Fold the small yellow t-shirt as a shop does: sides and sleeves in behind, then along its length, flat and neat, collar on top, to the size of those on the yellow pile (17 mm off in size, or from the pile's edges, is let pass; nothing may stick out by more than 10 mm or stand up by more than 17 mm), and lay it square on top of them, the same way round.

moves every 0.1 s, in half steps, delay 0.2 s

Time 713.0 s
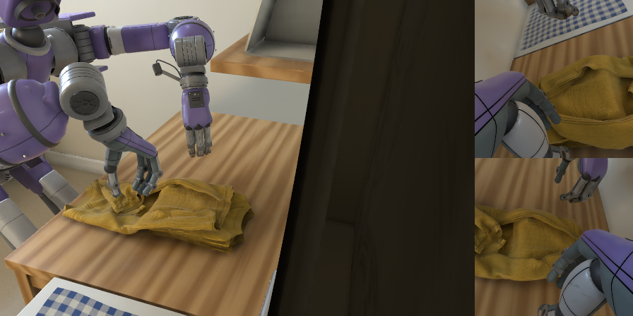C530 R452608404486598484568521570031t515524624i521569626m504569625r488570622e378582378 L476612460499598518475483595030t515476624i521431625m504431625r488430622e465564551

R494500500500510500500 L467486542504482505500
R494500500500510500500 L474490536504486505500
R494500500500508500500 L478494530501488504500
R496500499500506500500 L486494521501492504500
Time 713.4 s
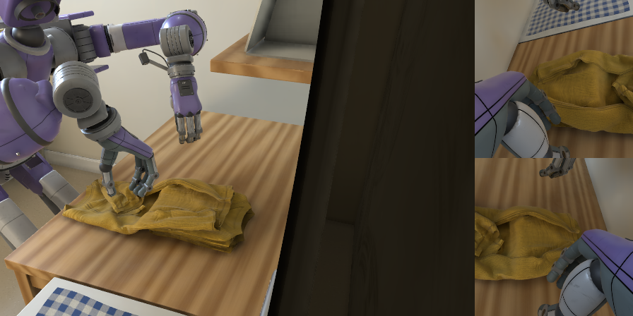C530 R450608404484598486574521564031t515524624i521569626m504569625r488570622e375582378 L469609470494598519463480591030t515476624i521431625m504431625r488430622e463562559

L491496511501494502500
L495498504
hold
hold
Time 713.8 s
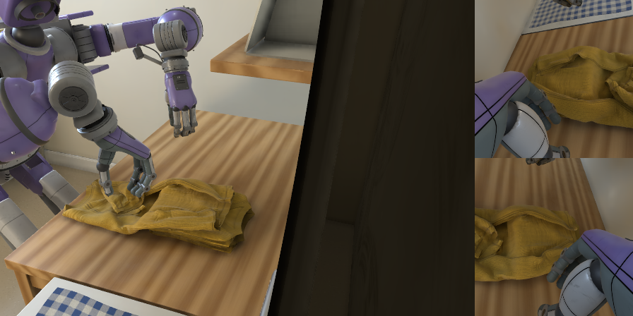C530 R449608404483598487576521561031t515524624i521569626m504569625r488570622e374582377 L466608474491598519458479588030t515476624i521431625m504431625r488430622e462562562

R502502506 L500502500500502500500t500498500i500502500m500502500r500503500
R506502511503498497500 Lt500496500i500504500m500504500r500505500
R508506518506494494500 L503502501497504499500t500496500i500504500r500505500
R512508525508490491500 L503504501496508499500t500496500i500505500m500504500r500504500
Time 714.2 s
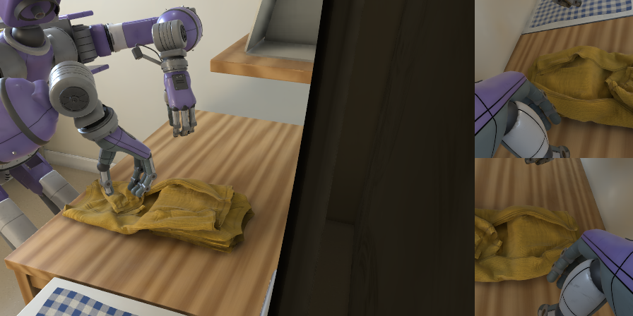C530 R450608405484598487576520562031t515524624i521569626m504569625r488570622e375583377 L466608474491598519458479588027t515474624i521432625m504432625r488433622e462562562

R517510532511488490500 L503504501493510498500t500501500i501500500m500499500
R521510539515486487500 L503506501491510499500t501492498i500504499m500502500
R522512543517486486500 L502508499489512499500t500499500i500501500
R524516547519484486500 L503508501489514499500t500495499i499503499m500502500
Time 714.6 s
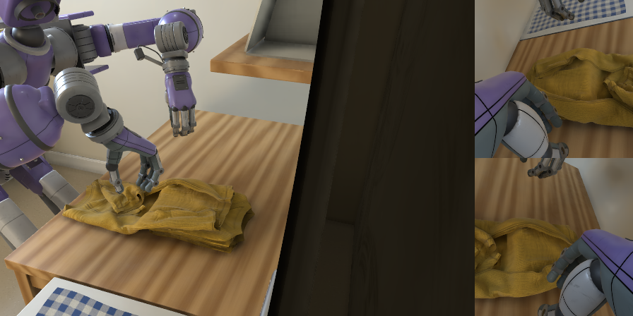C530 R454610412493600495572509569031t515524624i521569626m504569625r488570622e376586378 L466609474493599515464484592021t515471624i521436625m504434625r488436622e461564564

R527518550519482486500e511522509 L504508501487514500500t501487496i499508498m500504499
R527518550520482485500 L504510501487516500500t499500500i500500501m500500501
R527518550520482485500 L504510501487516500500t500494498i500503499m500502499
R527520550521480487500 L504510501485516500500t499508503i501496502m500499501
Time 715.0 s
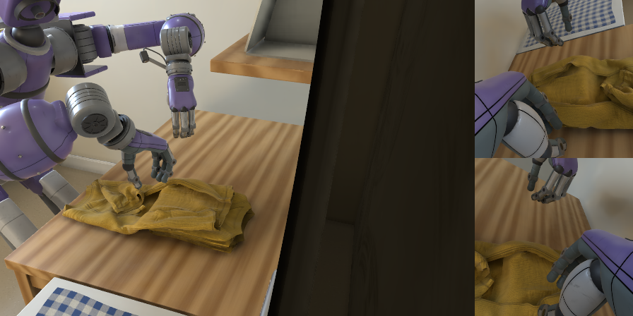C530 R460614423503600509562491578031t515524624i521569626m504569625r488570622e378591380 L467611474495600507475492596006t516461621i520442624m504438625r488437622e460568569

R526520548521482487500 L504510501485518500500e492514521
R525520546522482489500 L505512503485520500500
R521520539518484490500 L505512503484518501500i500499500
R518520536517486493500 L504512501484518503500
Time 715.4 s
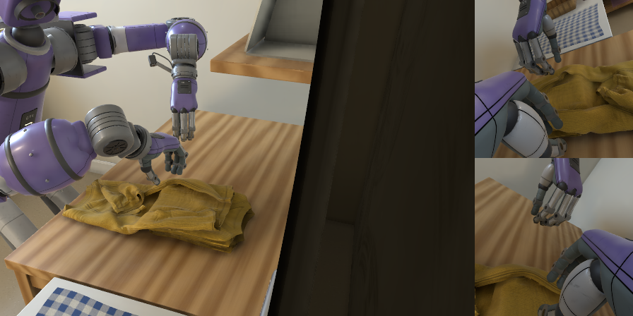C530 R465618435510596525549473583031t515524624i521569626m504569625r488570622e383599385 L468613474495600497488503599016t515468624i521438626m504437626r488437622e459571573

R514520531515488493500 L506512500486518502500
R511518522513488494500 L506510500486518502500
R507520515509490495500 L504510501487518504500
R504520513508492498500 L504510501487518504500
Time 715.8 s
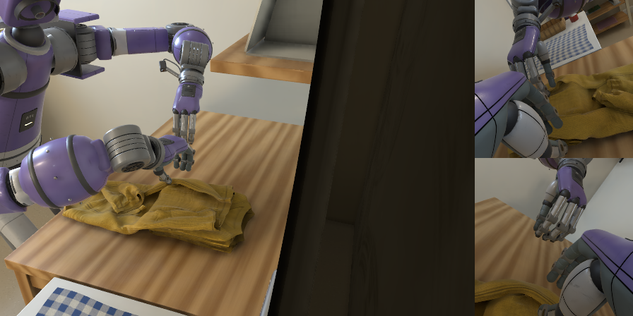C530 R469622442512592537539462584031t515524624i521569626m504569625r488570622e387605389 L469616474492599487502514599017t515469624i521438625m504437626r488437622e457576576

R502524512508494498500 L504510501489516504500
R502524512508494498500 L504508501489514504500
R503524510505494496500 L504508501490514503500
R503522510503494497500 L504508501492512502500
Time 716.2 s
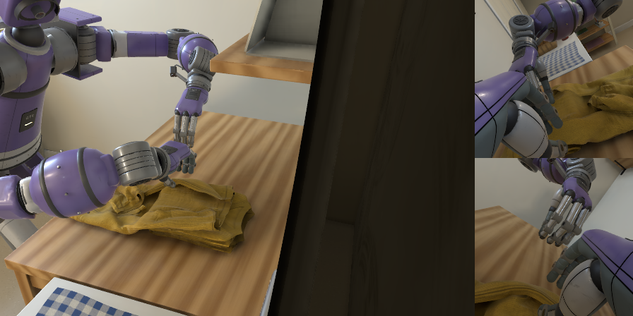C530 R469627445511590543533456583031t515524624i521569626m504569625r488570622e388609392 L470618474487597478513523596017t515469624i521438625m504437626r488437622e457581576

R502520508504494499500 L502506499492510502500
R502518506504496499500 L502504499495508504500
R501512504504498499500 L502504499497504503500
R501510502502498499500e502500499 L502504499498504501500
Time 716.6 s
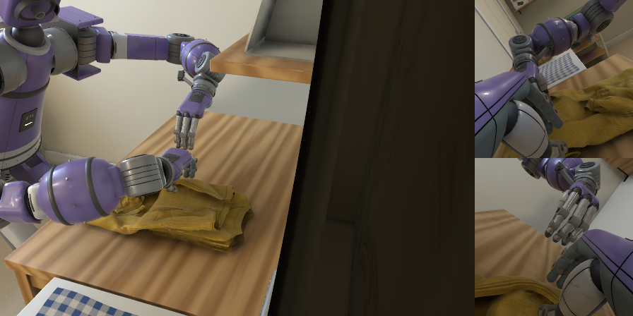C530 R470631447511588546529453583031t515524624i521569626m504569625r488570622e389612395 L470619473483595474520529594017t515469624i521438625m504437626r488437622e457584575

hold
R500500500 L500500500500500500500
hold
hold
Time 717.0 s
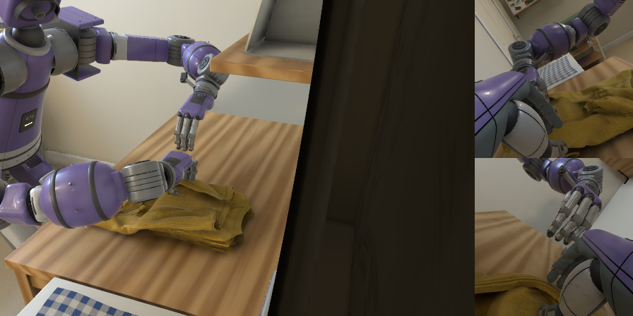C530 R470632447511588547528452583031t515524624i521569626m504569625r488570622e389612395 L470619473483595474522530593017t515469624i521438625m504437626r488437622e457585575

R502498506494500502500t500502501i500497500m500497500r500497500
R503498510490500503500t500504501i500494500m500495500r500494500
R506498511t500505500m500495500
R507500508t500506500i500494500m500495500r500494500
R506504506t500506500i500494500m500495500r500494500
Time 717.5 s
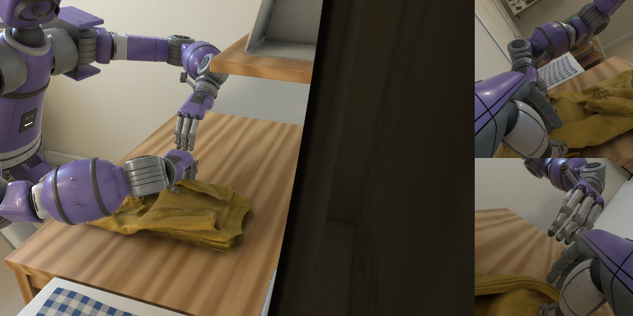C530 R470632448510590543529456585025t515526625i521566626m504566625r488566622e391611395 L471619473483595474522530593017t515469624i521438625m504437626r488437622e457585575

R504504505502500499500i500494500m500495500r500494500
R501502504504500499500t500505500i500494500m500495500r500494500
R501502504504500499500t500505500i500494500m500495500r500494500
R501502504506500498500t500506500i500494500m500495500r500494500
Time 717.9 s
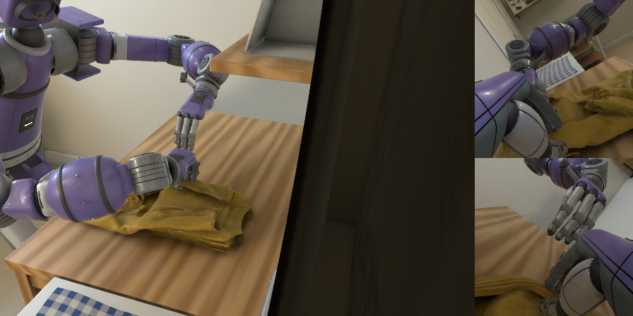C530 R472633449510589544529455585012t515532625i521559626m504560625r488559622e392611396 L471619473483595474522530593017t515469624i521438625m504437626r488437622e457585575

R501502504511500496500t500505500i500493500m500495500r500494500
R501504502515500495500t500506500i500493499m500495500r500494499
R500504500517500495500t500506500i500494498m500494500r500494499
R499502498515500495500t500507500m500494500
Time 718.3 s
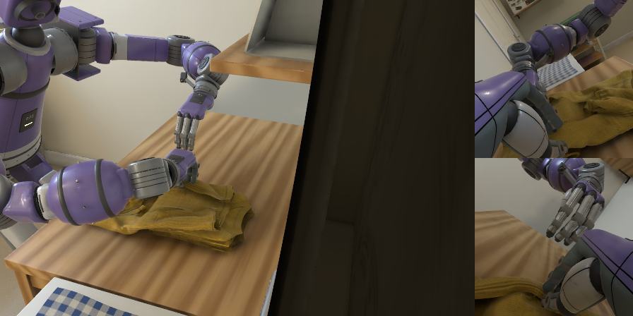C530 R472633450512586550528449581000t515539625i521552626m504554626r488552622e391614397 L471619473483595474522530593017t515469624i521438625m504437626r488437622e457585575

R499502498513500496500t500507499m500495500
Rt501510496i499494498m500498498
R500502500504500499500t503526490i498484494m501492496
R500500500t505538481i497476489m502489494
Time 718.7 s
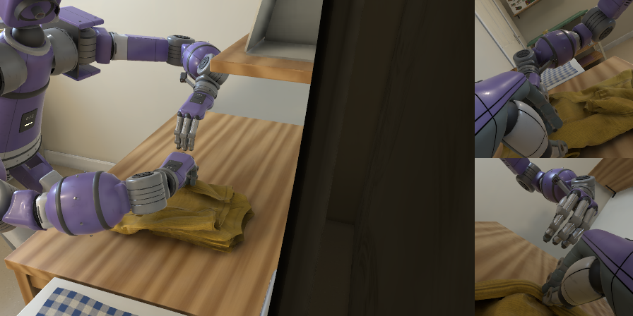C530 R472633450515580559526440575000t515541626i521551626m504548626r488547621e390617399 L471619473483595474522530593017t515469624i521438625m504437626r488437622e457585575

R500500500500500500500t506540479i497474487m502488494
hold
Rt507536480
Rt507536480
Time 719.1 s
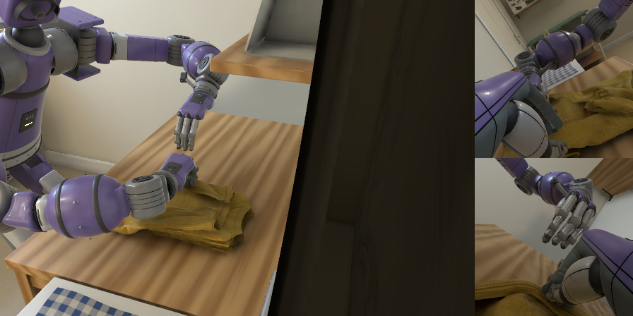C530 R472633451515579559526439575000t513548624i522550625m502546625r488547621e389617399 L471619473483595474522530593017t515469624i521438625m504437626r488437622e457585575

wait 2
R499500498
R498500494
R499502490
R498502488
R498502486
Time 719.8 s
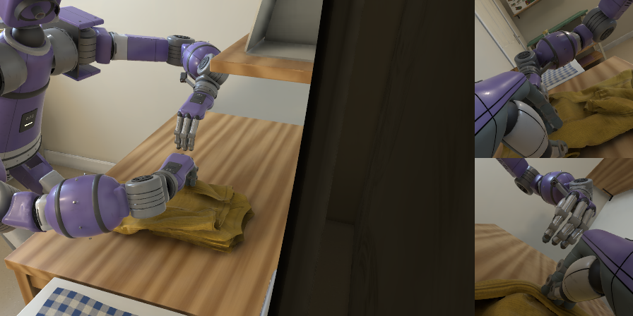C530 R472633450515579559526439575000t513549624i522549625m502547625r488547621e389617398 L471619473483595474522530593017t515469624i521438625m504437626r488437622e457585575

R496502487
R496502489
R498502492
hold
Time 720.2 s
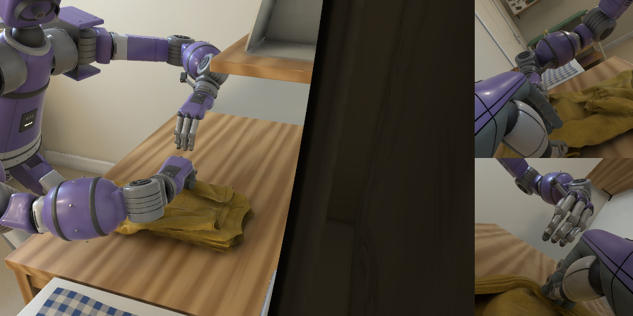C530 R471634447515579559526439575000t513549624i522549625m502547625r488547621e388617398 L471619473483595474522530593017t515469624i521438625m504437626r488437622e457585575

R499500498
hold
Rt502495501i499501500m502504500r500504500
Rt501494500i500502500m501504500
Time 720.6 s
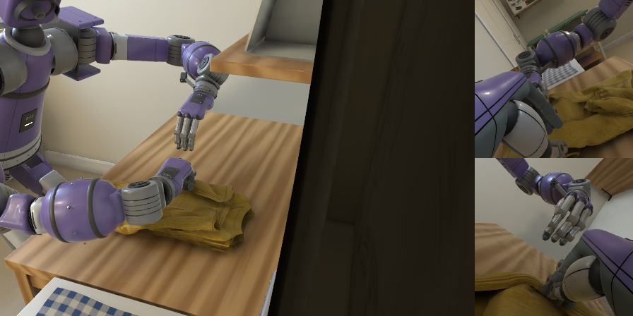C530 R471634446515579559526439575000t513549624i522549625m502547625r488547621e388617398 L471619473483595474522530593017t515469624i521438625m504437626r488437622e457585575

Rt501494500i501501500
R500498500t500494500i501501500m499504501r499504501
R500492500t499487501i501508501m499510501r499510501
R500486500t499482500i500515501m499514501r500513500
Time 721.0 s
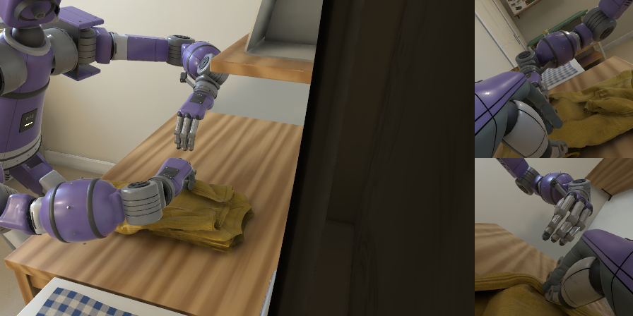C530 R471634446515579559526439575000t514545623i523553626m504549625r488551621e388617398 L471619473483595474522530593017t515469624i521438625m504437626r488437622e457585575

R499482498t500483500i500517501m500516500r500516500
R499484496i499511499m501512500
R501488496t501495500
R503492497502500499500i499501499
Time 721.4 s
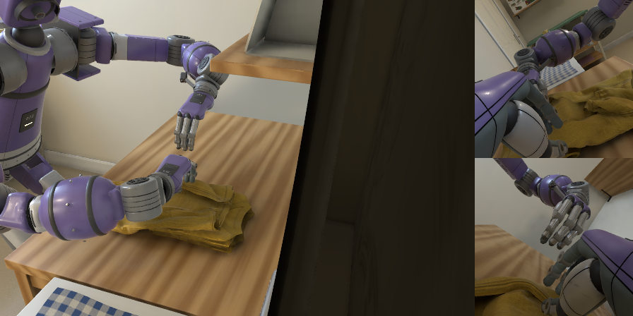C530 R471631446515579559526439575025t513527624i523568627m503565626r487566622e388616397 L471619473483595474522530593017t515469624i521438625m504437626r488437622e457585575

R506498498t501500500i499500499
R508502498
R509502495
R511504494
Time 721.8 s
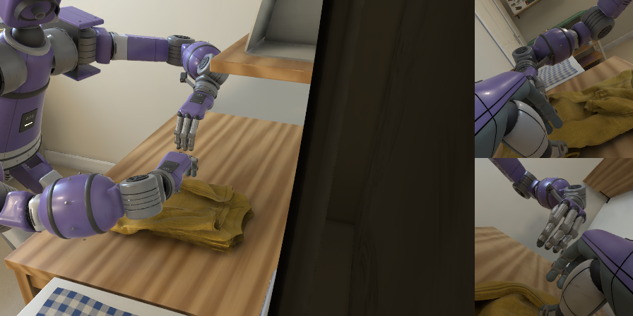C530 R472630445515579560526438575031t514524624i522570625m504570626r487570622e389615397 L471619473483595474522530593017t515469624i521438625m504437626r488437622e457585575

R509506495
R506506498
R502506499e501494497
R500508500
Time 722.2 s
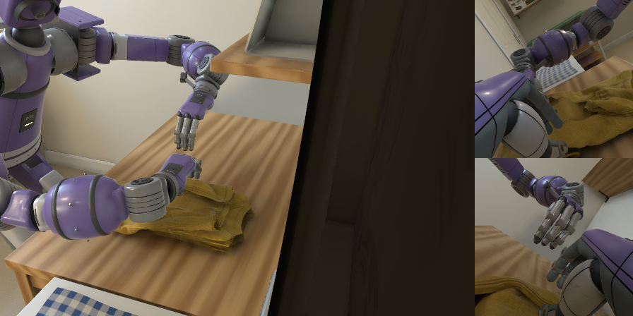C530 R474631444515579560526438575031t515524624i521569625m504570626r487570622e391615398 L471619473483595474522530593017t515469624i521438625m504437626r488437622e457585575

R500508500
R501506504
R502502508
R502500512
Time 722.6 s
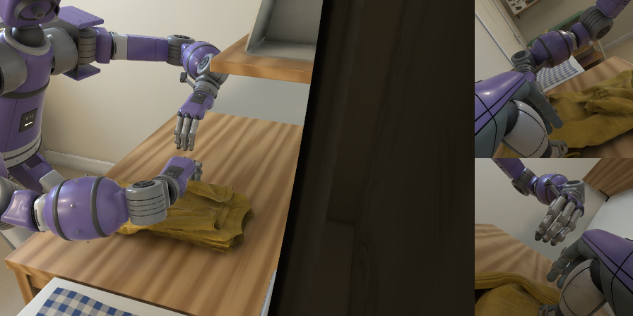C530 R474632444515579560526439575031t515524624i521569625m504570626r487570622e391615398 L471619473483595474522530593017t515469624i521438625m504437626r488437622e457585575

R502500518
R501500523
R501500523
R502500520
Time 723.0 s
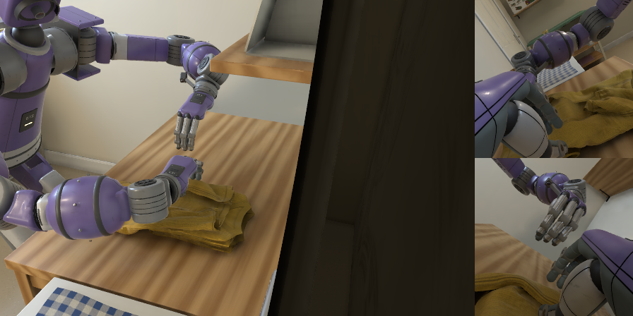C530 R474632447515579560526438575031t515524624i521569625m504570626r487570622e392615399 L470619473483595474522530593017t515469624i521438625m504437626r488437622e457585575

R500498519
R499496515
R498496513
hold
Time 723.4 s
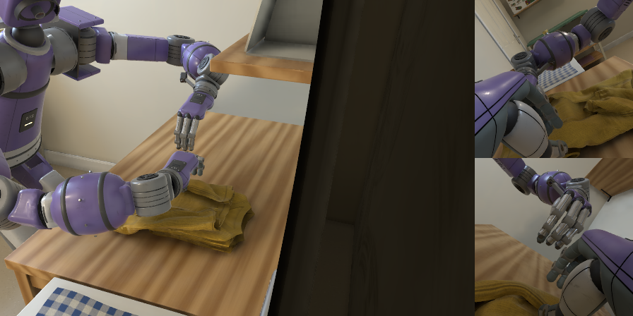C530 R474632452515579560525439575031t515524624i521569625m504570626r487570622e392616400 L471619473483595474522530593017t515469624i521438625m504437626r488437622e457585575

hold
R500500500m500499499r500499500 L501500502
R500500500496500501500r500496500 L502500506
R501502502492500502500t501508499i499496499m501497499r500495500 L502500512
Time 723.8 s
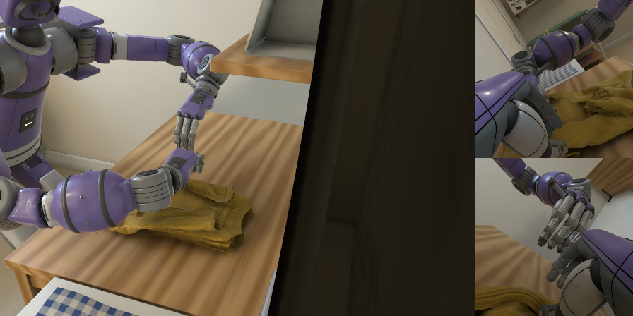C530 R474632453515579560526439575031t515524624i521569625m504570626r487570622e392616400 L471619473483595474522530593017t515469624i521438625m504437626r488437622e457585575

R501502502487500506500t500501500i500499500m500499500r500498500 L504502520
R501502502483498507500t501504499i500498500r500498500 L507504527
R501502502478498509500t501513496i500493498m500496499r500498500 L508504533e488494523
R501504504476500510500t500498501i500501501m500501501r500501500 L507502536e488492523
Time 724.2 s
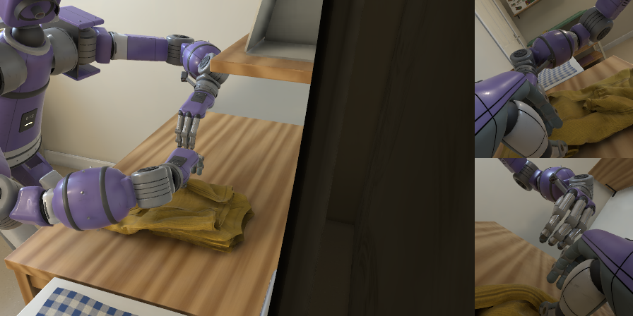C530 R474632453512583554527445579025t515528624i521568625m504567625r487566622e393614399 L471620477483595474522530593017t515469624i521438625m504437626r488437622e455585578

R501504504475500512500t500506499i500497500m500498500r500498500 L507502534e486498523
R501506504473498513500t499493503i500503502m500501501r500502500 L507504529e489498518
R501504504472498511500t500496501 L507502523
R501506504474500510500i500501500 L505502515
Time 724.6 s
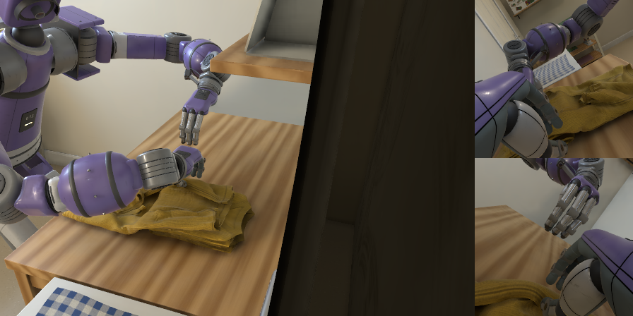C530 R474634453505593538530463588019t515532623i521565625m504566625r487565622e397608399 L473620484483595474521530593017t515469624i521438625m504437626r488437622e453584582

R501504504478500511500 L501502508
R501504502482500510500
R500504500485500507500
R500502500490498503500
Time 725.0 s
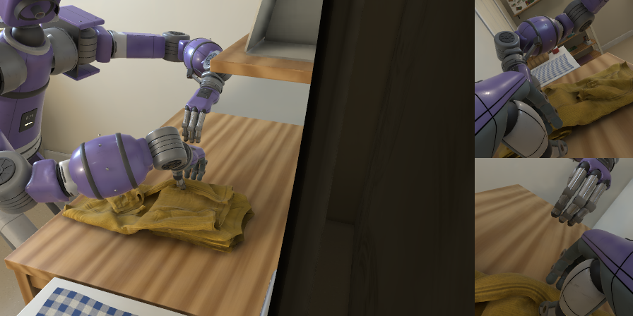C530 R474635453497598520532482593024t515527624i521566625m504566625r487566622e402603400 L473621487483595474522530593017t515469624i521438625m504437626r488437622e452584584

hold
hold
hold
R500502500498500501500t500504500i500496500m500496500r500495500
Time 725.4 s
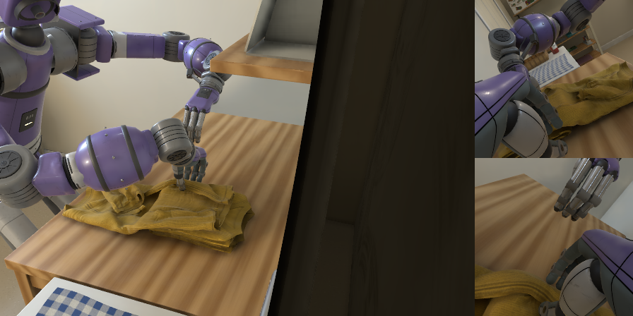C530 R474635453495599514532488594024t515527624i521566625m504566625r487566622e403601400 L473621487483595474522530593017t515469624i521438625m504437626r488437622e452584584

R497502499t500505500m500495500r500494500
R497500497i500496500m500495500
R498500494504502499500t500504500i500496500m500495500r500494500
R498500494506500498500t500504500i500496500m500495500r500494500
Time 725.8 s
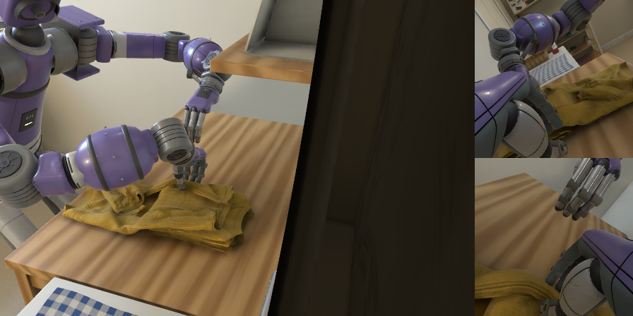C530 R473635453494599514532489594017t515531624i521562625m504562625r487561622e403601400 L473621487483595474522530593017t515469624i521438625m504437626r488437622e452584584

R498500494508500498500t500504500i500495500m500495500r500494500
R498500494508500498500t500504500i500495500m500494500r500494500
R498502494510500497500t500505500i500495500m500494500r500494500
R498502494511500496500t500505500i500494500m500494500r500494500e489506491
